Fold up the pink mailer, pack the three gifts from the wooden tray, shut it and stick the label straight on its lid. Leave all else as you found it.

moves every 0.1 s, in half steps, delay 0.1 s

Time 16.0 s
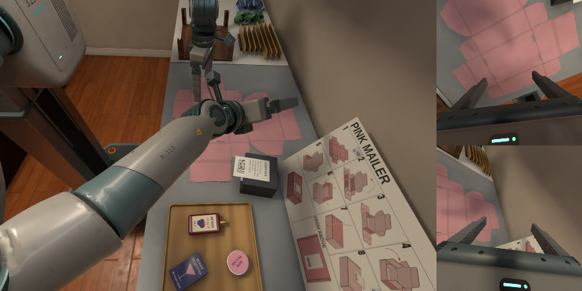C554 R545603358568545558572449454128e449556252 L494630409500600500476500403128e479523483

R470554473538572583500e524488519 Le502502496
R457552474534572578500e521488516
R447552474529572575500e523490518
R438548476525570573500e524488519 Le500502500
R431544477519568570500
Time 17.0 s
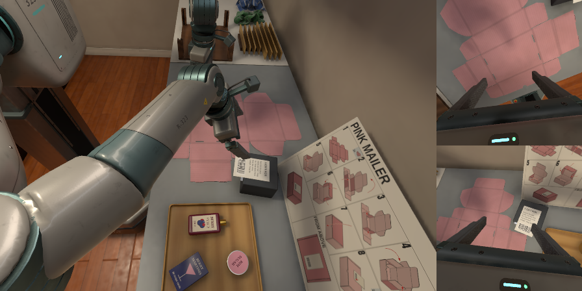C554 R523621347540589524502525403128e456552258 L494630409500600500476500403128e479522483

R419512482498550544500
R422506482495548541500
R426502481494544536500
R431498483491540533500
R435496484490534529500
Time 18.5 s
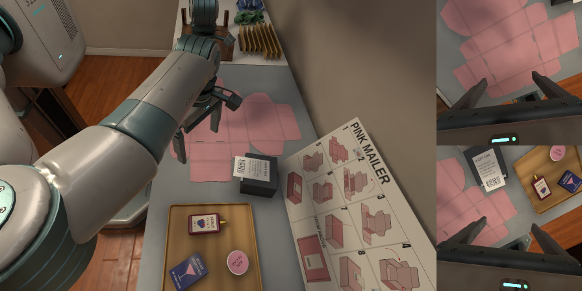C554 R495622339500600500439500421128e460549261 L494630409500600500476500403128e479522483

hold
hold
hold
R495496504
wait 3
R500498503500502500500 L498500504500498500500
R504508505496506498500 L500508518500486500500
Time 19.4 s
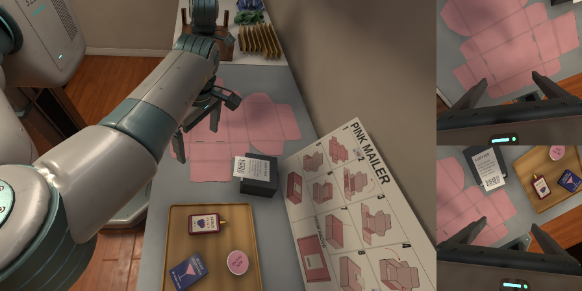C554 R494622339500600500439500421128e460549262 L494630409500600500476500403128e479522483

R508518506493512498497 L504516536500470500500
R509528508490516498500 L507522549501458502500
R512532508490516498497 L509526558501454502500
R512532508490518498500 L509526558501452502500
R514532507490518498500 L509526558501452502500
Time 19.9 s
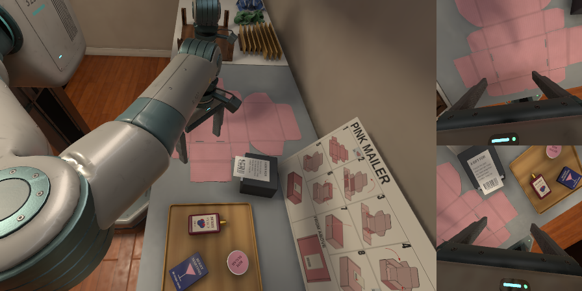C554 R497627340500600495432496427124e464550266 L496634417499600501501501400128e478524489

R514532507490518498500 L508526556501450502500
R514532507490518498497 L509528558501452502500
R514532507490518498500 L509528558503452500500
R514532507490518498500 L509528558503452500500
R515532508489518496500 L509526558501452502500e490530545
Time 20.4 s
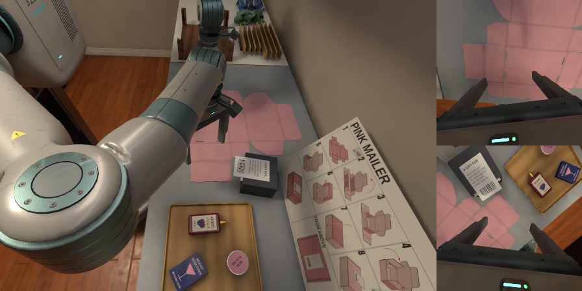C554 R500634341500599488423493437121e469553271 L498640428497600501534502406128e477527496

R514532507487518497497 L509526558501452502500e490540550
R514534507489518499500 L509526558501452502500e488542552
R514532507490518498500 L509526558503452500500
R514532507490518498500 L508528556503450500500e488540544
R514532507490518498500 L509528555503450500500e484546550
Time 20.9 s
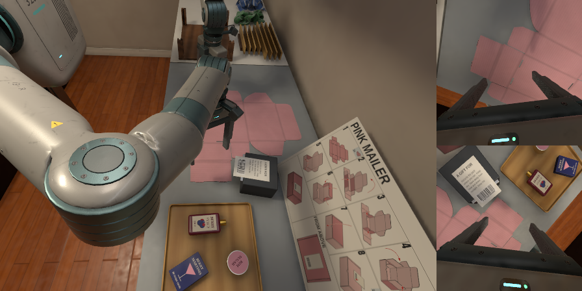C554 R503641342500598481416489448118e474557278 L500645440496600501563504423128e474534506

R514532507490518498500 L511526556500452500500e483546548
R514534507490518498496 L509528558501452502500
R514532507489518496500 L509526558501452502500
R514534507489518496500 L508528556501452502500
R512532505490518498500e523516540 L509526555502452499500e481534539
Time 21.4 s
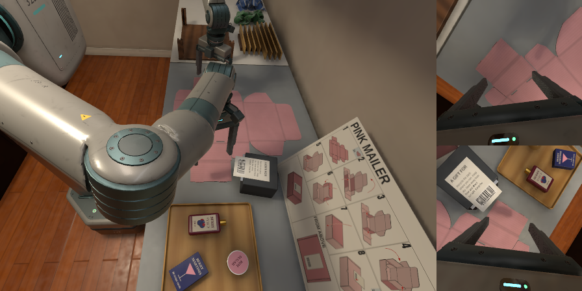C554 R506648344498596474409487460114e478561284 L502651451494600501585505448128e470541515

R514532507490518498497 L509526555502452499500e479546541
R515532506490518498500 L508526556503452500500
R514530507490516498500 L508526553501454502500
R508522504493512498500 L505518540501466502500
hold
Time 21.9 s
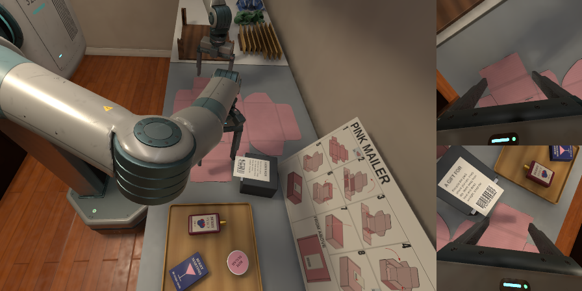C554 R509654345496595468405486471111e481563290 L504656460494600500597506475128e467546522

L499502508
R499500498
hold
hold
hold
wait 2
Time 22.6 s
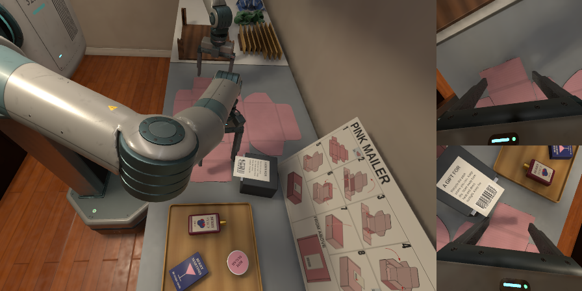C554 R509655345496594467405486473111e482564292 L505657462494600500598506481128e466548523

R497498497 L496496498
hold
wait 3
R509520498 L496520498
R517540499 L496540498
R516546500 L495546497
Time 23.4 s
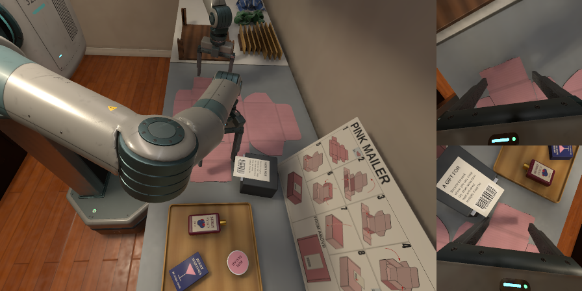C554 R510656345496594467405486472111e482566292 L504658462494600500598506480128e466549523

R507536499 L496534498
R496520501 L490520498
R484508500 L483508499
R470502502 L470502502
R454502505 L454500505
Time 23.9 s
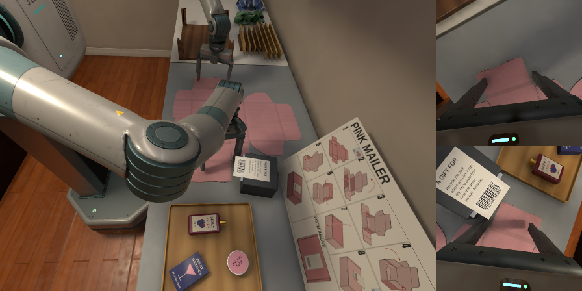C554 R511662345496594467405486473111e482569293 L503664462494600500598506481128e466552523

R437502506 L437500509e474514535
R424502509 L420500510e468518540
R415502511e496504493 L411500512e468518543
R411502512 L411500512
R420502510 L422500510
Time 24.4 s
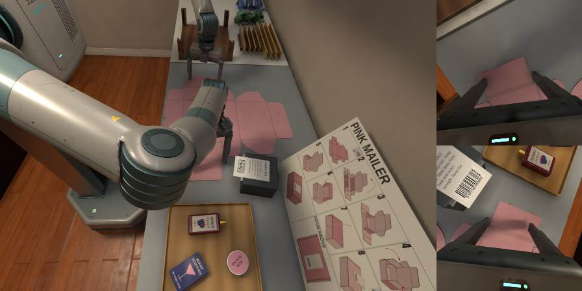C554 R499662346497595467405488473112e481569291 L490664464495600500598505481128e460554531

R435500507 L438498507e475518526
R461492504 L464492504e480520522
R483484501 L491482502e487516513
R493484501511504501500 L538462502e503496497
R494486502526510499500 L578446497500498500500e519478479
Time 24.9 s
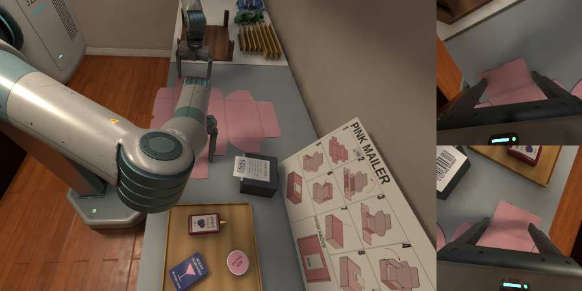C554 R489661348496594468405487473111e480569289 L481663465494600500598506480128e456556535

R489492499536514499500 L609450477500488500500e542474454
R486494499541516499500 L620462454502478499500
R484496500543516498500 L624478433502470499500
R486498502543518498500 L620492423503466500500
R484498503543518498500 L619498418502464499500
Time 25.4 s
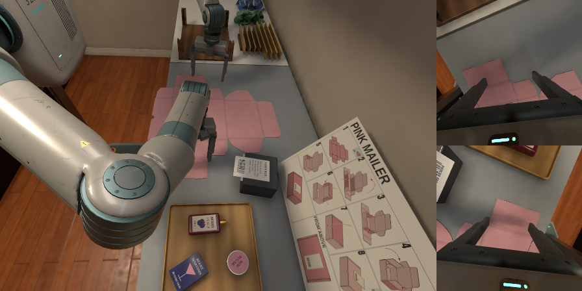C554 R487660348495599492402493479111e469570272 L503656458493600500599506492128e467554522

R484496503543518498500 L619500418502464499500
R484494503543516498500 L620500415503464497500e564522381
R484496500543516498500 L618504419503464497500e561522373
R486506502540516498500 L610522429503470497500e552534375
R487516500534514497500 L596542443500476497500e541548387
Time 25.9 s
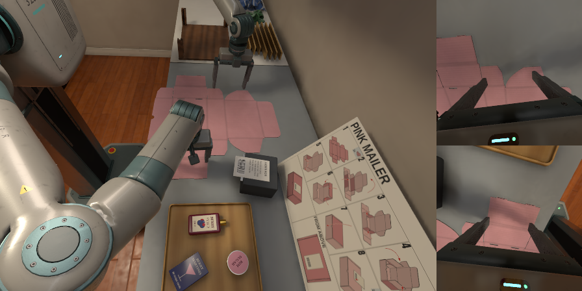C554 R484660348496598521401498490111e453573257 L527656442493600500598507517128e479558499

R491522502524510498500 L564548467500484497500
R494522502 L534538485
R495520504 L512526498
R495520504 L501516502
R497522503 L498510501
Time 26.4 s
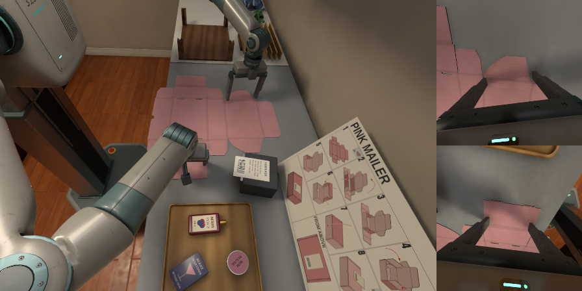C554 R483663348498594534400500495111e447575253 L538663436493600500596507526128e483564490

R497528503
R497530503
hold
hold
hold
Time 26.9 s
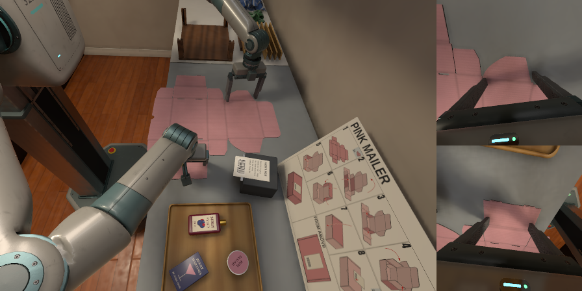C554 R483663348498594534400500495111e447575253 L537664436495600500596505526128e483565489

L494500500
L489498496
L485498497500502503500
L482498500
hold
L489498499497500503500
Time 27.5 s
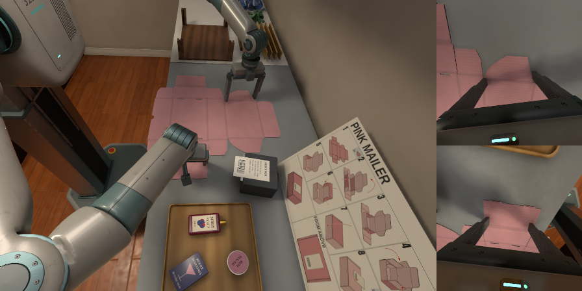C554 R483663348498594534400500494111e447576253 L536664436495600500597505525128e482564491

L492488496484498500500
L492476494470494502500
L491464492459488501500
L489454491453484503500
L488444489451480504500
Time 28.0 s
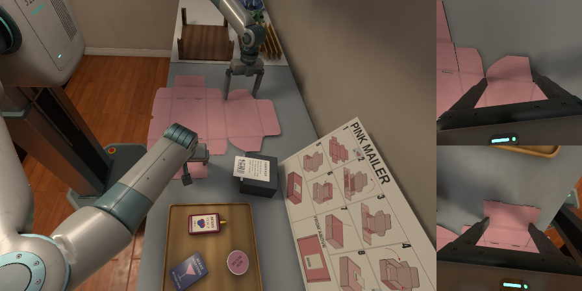C554 R483663348498594534400500494111e447576253 L535661436495599485595509529128e478565502

L487438487451480504500
L484432487451482504500e458514577
L478426490451488504500e455514574
L469412494451496504500e451510575
L456398498454504505500
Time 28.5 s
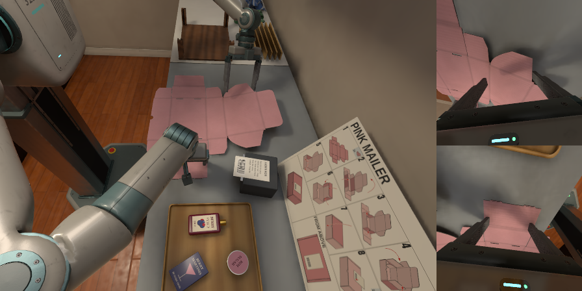C554 R483663348498594534400500493111e447575253 L533648435498589454591521535128e468567518

L439388502460514505500
L420380504465520505500
L403384509473528505500
R497530500 L391392510478530502500
L383408512482532500500
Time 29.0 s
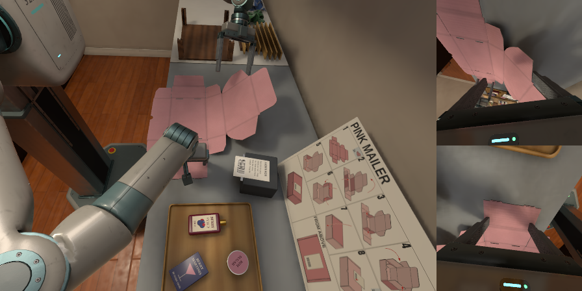C554 R483663348498594534400500493111e447575253 L520626436491575434594529520128e458566532

L385426513484532500500e453482550
Re504510505 L414452509490524501500e467490533
Le484492516
L480490501
hold
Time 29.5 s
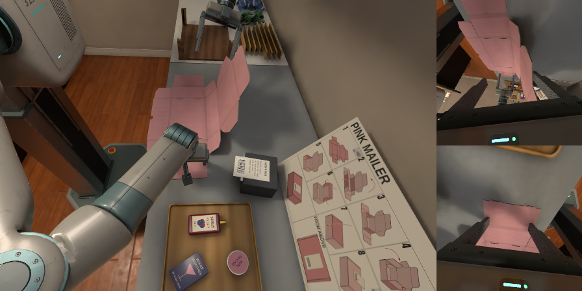C554 R483663348498594534400500493111e447575253 L503615438481570431596529503128e451564539

hold
hold
L500508506498506494500
L499516511495512488500
L497524518494516484500
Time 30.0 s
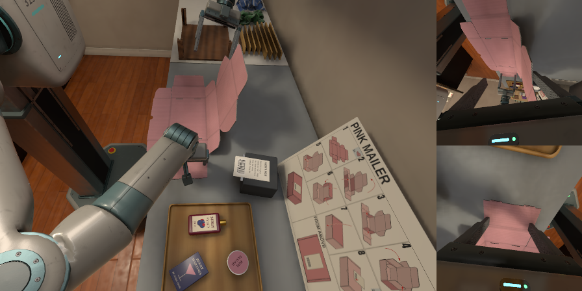C554 R483663348498594534400500493111e448575253 L502616439480569431596527499128e450564539

L498526520493518480500
L502530522492524475500
L509534524493530470500
L513536525492534465500
L519534526490536464496
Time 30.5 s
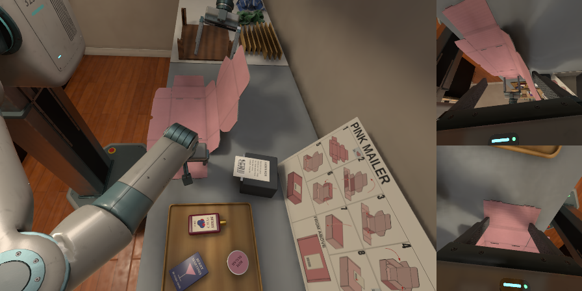C554 R483663348498594534400500493111e448575253 L503622443481569430598509482128e448569541

L521528525490536464500
L521526522490536464494
L521522519490536464500
L521520519490536464494
L523518518490536464500
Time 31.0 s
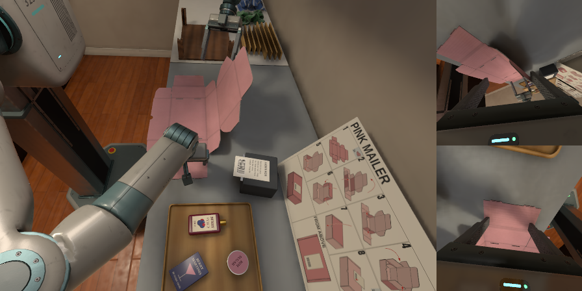C554 R483663348498594534400500493111e448575253 L507627448481569430591485460112e448573540

L524516516490536464493
L524514513490536464500
L523510512490536464494
L525508511490536464500e511510485
L525506508490538464495e514508483
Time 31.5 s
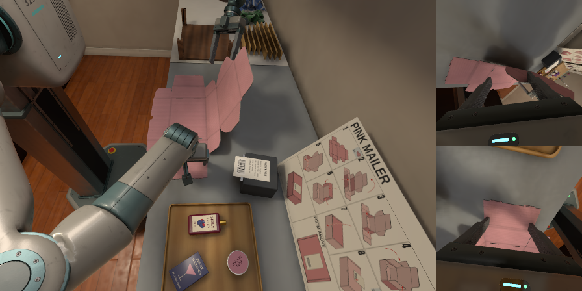C554 R483663348498594534400500493111e448575253 L512630451481569430569459440100e450578537

L525506505490538464500e516508482
L524504501490536464495
L525500495490536464500
L527496488489536462488
L525492477489536462500
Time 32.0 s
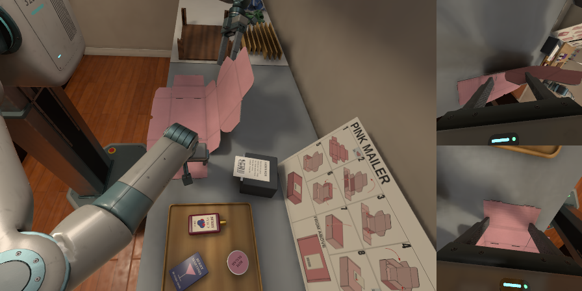C554 R483663348498594534400500493111e448575253 L517630451480569430542442430078e452579534

L520488465490534464467
L500490450494526474500
L478496443497514487463
L447502440499502498500
L422510445501494507484e475504523
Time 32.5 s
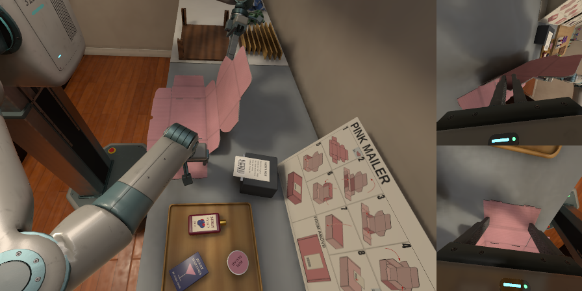C554 R483663348498594534400500493111e448575253 L518629444481569430517433428011e456581530

L401518450503490510500
L386530455505488512500
L382550453507492502500
L389566452511498488500
L408576444519502476500
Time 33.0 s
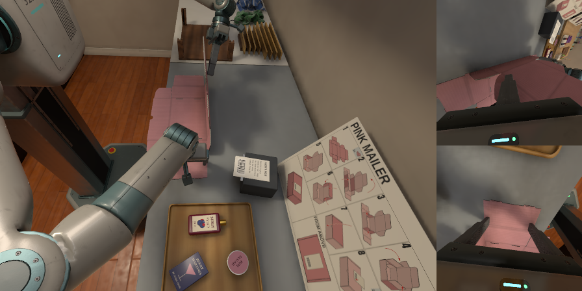C554 R483663348498594534400500493111e448575253 L496636433484572432523436427000e447583538

L429578434527506470500
L450564435534506469500
L465548440537506469500
L475532458535504470500
L480524473534502472500
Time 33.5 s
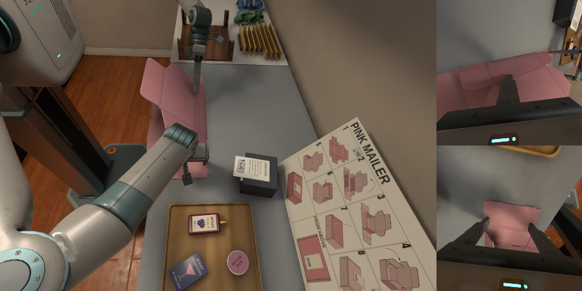C554 R483663348498594534400500493111e448575253 L485648422498587450509451413000e452584532

L484518487531500471500
L482518491528500474500e536498462
L484522493519500482500e524504472
L481526493509500489500
L479532494
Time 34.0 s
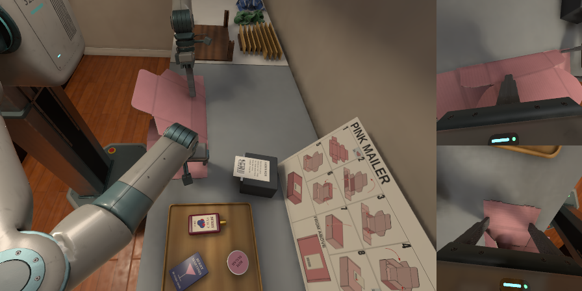C554 R483663348498594534400500493111e448575253 L483650421514593467502466406000e458583527

L478538492
L479538494
hold
hold
hold
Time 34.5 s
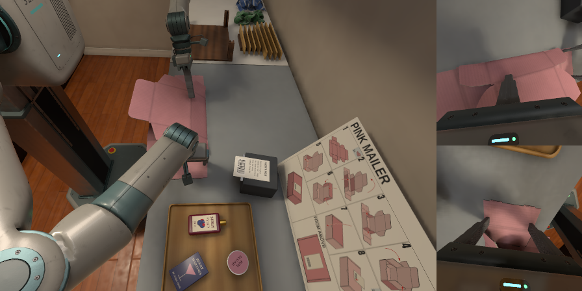C554 R483663348498594534400500493111e448575253 L482652421516593466501466406000e458585527

hold
hold
hold
hold
hold
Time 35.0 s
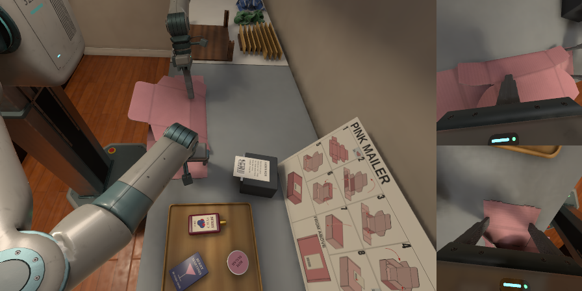C554 R483663348498594534400500493111e448575253 L482652421516593466501466406000e458585527

L486530493
L484536493
L482542494
L481546493
L482546494
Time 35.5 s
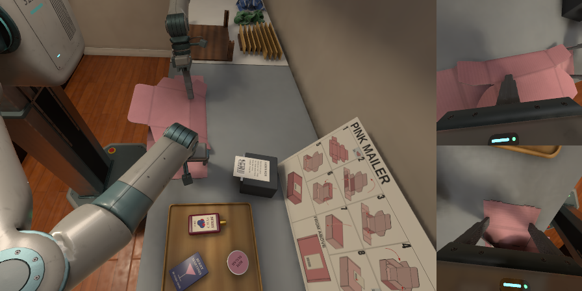C554 R483663348498594534400500493111e448575253 L481653421516593466501466406000e457586527

hold
hold
hold
hold
hold
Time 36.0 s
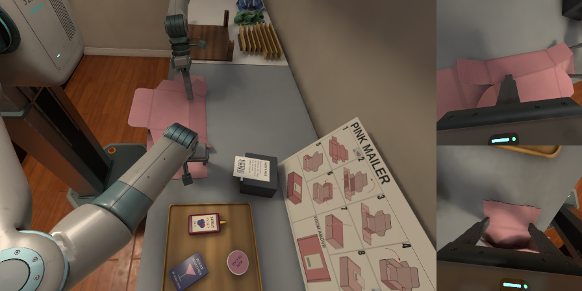C554 R483663348498594534400500493111e448575253 L481654421516593466501465406000e457587527

hold
hold
hold
hold
L489536493
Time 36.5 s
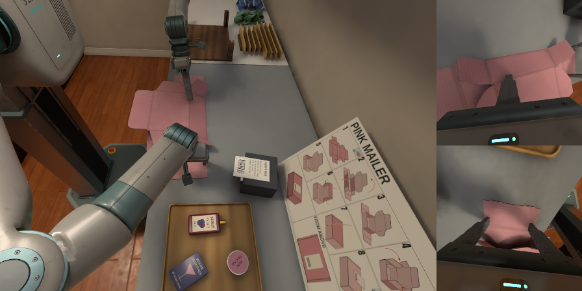C554 R483663348498594534400500493111e448575253 L480655421516593466501466406000e457587527

L489540493
hold
hold
hold
L492534494
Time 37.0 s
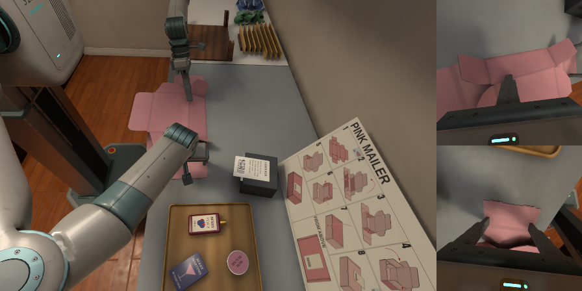C554 R483663348498594534400500493111e448575253 L480656421515593466501466406000e457587527

hold
hold
hold
hold
hold
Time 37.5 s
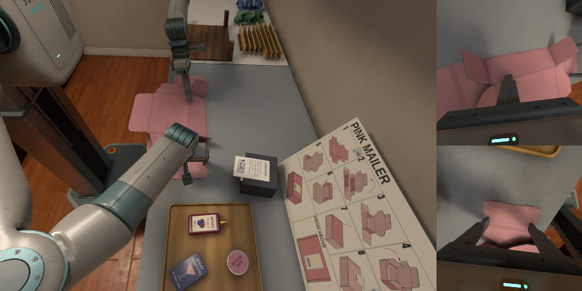C554 R483663348498594534400500493111e448575253 L480657421515593467501466406000e457588526

hold
hold
hold
L506496498489500509500
L517472501479502518500
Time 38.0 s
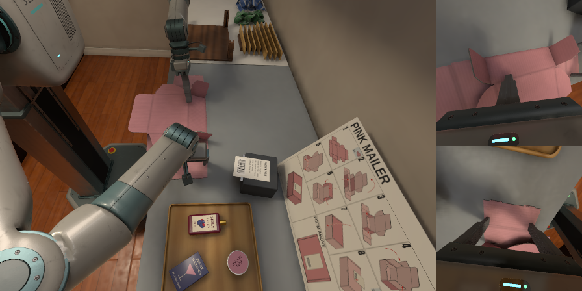C554 R483663348498594534400500493111e448575253 L479657421514593466501466406000e456588527

L535446510468502524500
L556430523461500528500
L579428541458498528500
L595436551458496528500
L605454550461496519500
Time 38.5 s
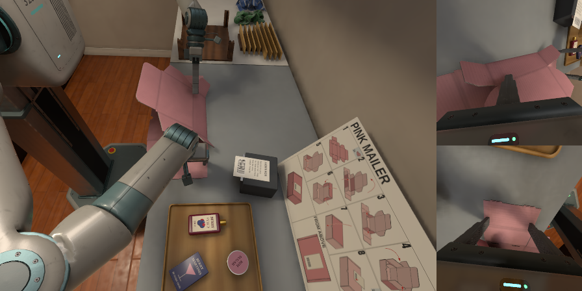C554 R483663348498594534400500493111e448575253 L490646426497583445509445417000e450582536

L607476546468496511500
L603498544476494499500e491516502
L600510547484490490500
L595518554490486482500
L587522555495484478500
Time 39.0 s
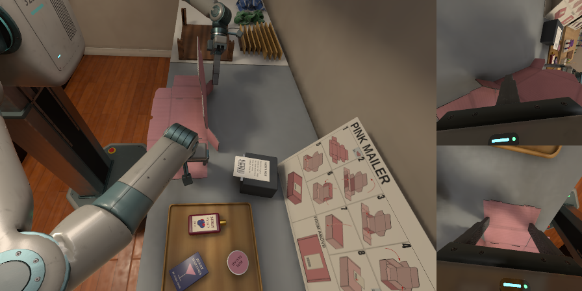C554 R483663348498594534400500493111e448575253 L510644435499573431513432428000e447585537

L563518541497488481500
hold
L515504508
hold
hold
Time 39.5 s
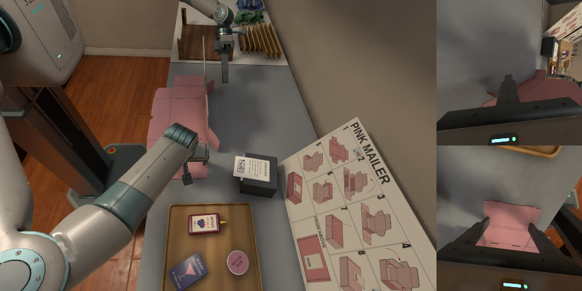C554 R483663348498594534400500493111e448575253 L518646441508571431511430429000e445587538

hold
hold
hold
L502502499
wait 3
L498528535509490495500
L490554566516482491500
L469570565516482497500
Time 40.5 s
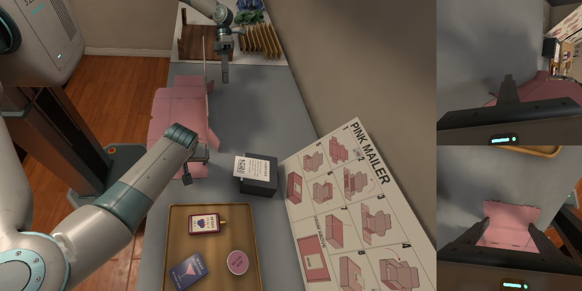C554 R483663348498594534400500493111e448575253 L518650445512574434513433427000e443587540

L448568538508488504500
L439550512503496510500
L439530502e477498516
L430514504502504499500
L420504510503506487500
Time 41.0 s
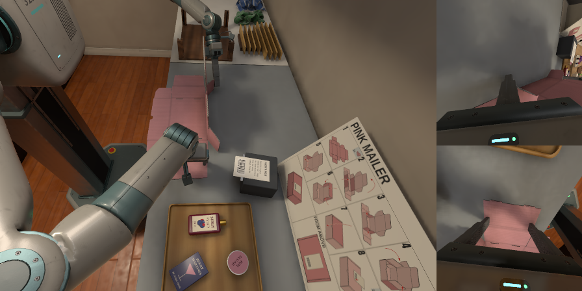C554 R483663348498594534400500493111e448575253 L507659450513577437518436425000e435587545

L413500508503508479500
L413496502504510473500
L419498487508510472500
L426498471514510473500
L433498452518508475500
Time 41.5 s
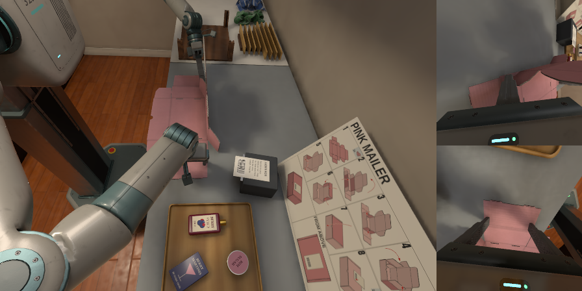C554 R483663348498594534400500493111e448575253 L492659450522577439504437422000e424585552

L444498437520508478500
L461500426523506481500
L478504421524504482500
L494506424523502484500
L505506431520500486500
